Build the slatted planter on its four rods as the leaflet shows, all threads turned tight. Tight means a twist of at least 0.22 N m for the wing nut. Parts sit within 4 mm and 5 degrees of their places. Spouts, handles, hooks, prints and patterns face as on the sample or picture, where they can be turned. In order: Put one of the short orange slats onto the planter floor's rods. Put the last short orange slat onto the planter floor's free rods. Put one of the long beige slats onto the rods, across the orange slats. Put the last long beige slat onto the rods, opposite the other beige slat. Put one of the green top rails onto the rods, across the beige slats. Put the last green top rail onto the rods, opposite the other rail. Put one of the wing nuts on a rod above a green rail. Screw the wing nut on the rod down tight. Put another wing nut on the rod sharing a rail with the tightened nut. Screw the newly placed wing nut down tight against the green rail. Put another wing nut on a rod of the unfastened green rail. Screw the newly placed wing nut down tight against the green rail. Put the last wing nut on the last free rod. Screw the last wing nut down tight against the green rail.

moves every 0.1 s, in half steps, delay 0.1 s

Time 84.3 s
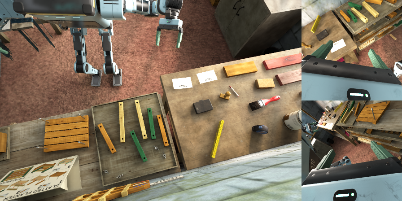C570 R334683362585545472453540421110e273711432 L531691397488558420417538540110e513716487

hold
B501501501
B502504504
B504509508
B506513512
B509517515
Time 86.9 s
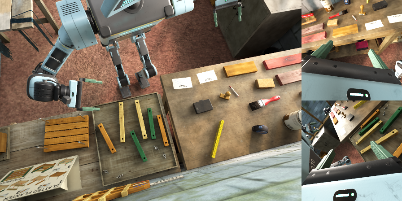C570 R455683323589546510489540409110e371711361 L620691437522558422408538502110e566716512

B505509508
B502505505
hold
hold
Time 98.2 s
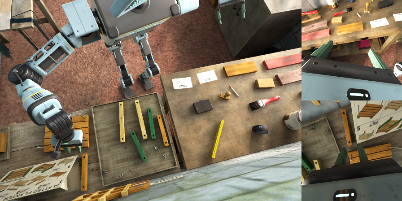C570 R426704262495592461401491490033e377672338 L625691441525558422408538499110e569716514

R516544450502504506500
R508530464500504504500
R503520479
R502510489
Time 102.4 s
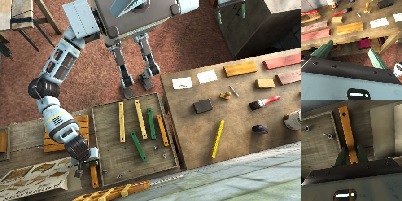C570 R439731249507594467403498475032e390683330 L625691441525558422408538499110e569716514

R510504456490498495500
R512502459490498495500
R508502464491500496500
R506502472493500497500
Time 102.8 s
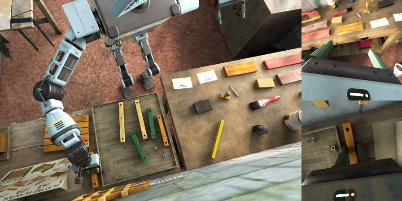C570 R441731240510591461403499474032e395684328 L625691441525558422408538499110e569716514

R504502483494500499500
R503500493
R501500497
hold
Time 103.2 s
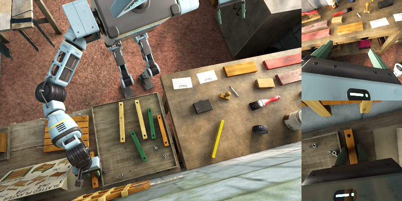C570 R442732237511590458403500474032e397685327 L625691441525558422408538499110e569716514

R500500500500500500468
hold
hold
hold
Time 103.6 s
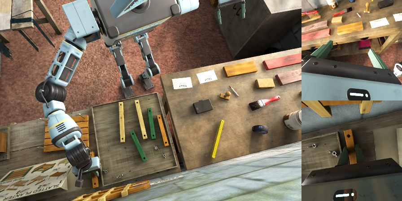C570 R442732237511590458403499474021e397685327 L625691441525558422408538499110e569716514

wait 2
R502490503
R504478507
R508458516
R512444530499502498500
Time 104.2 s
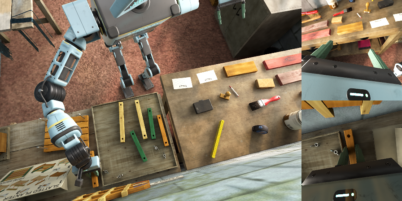C570 R443729238511590458403499475021e397684327 L625691441525558422408538499110e569716514

R512430549
R510426565502502499500
R506426577503504501500
R500432585503506501500
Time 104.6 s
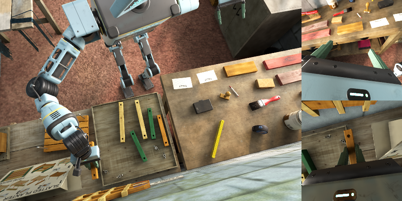C570 R445714250511590457403500476021e390680330 L625691441525558422408538499110e569716514

R489440592500508500500
R479448594500508500500
R466458592503508501500
R458472588503508501500
